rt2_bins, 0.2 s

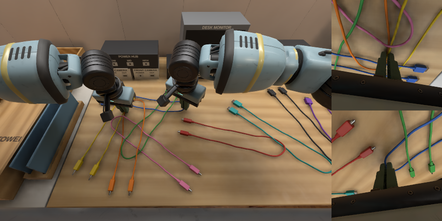R 533 -69 32, 17 -12 -98, 58 82 0, 2. L 528 152 18, 21 -3 -98, 17 99 1, 5. Base. Head 0 53. Camera 211 1 430, 60 0 -80, 0 -100 0

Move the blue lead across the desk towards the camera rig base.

0 127 102 135 128 128 128 255 128 128 131 128 128 128 255 128 128 128 128 128
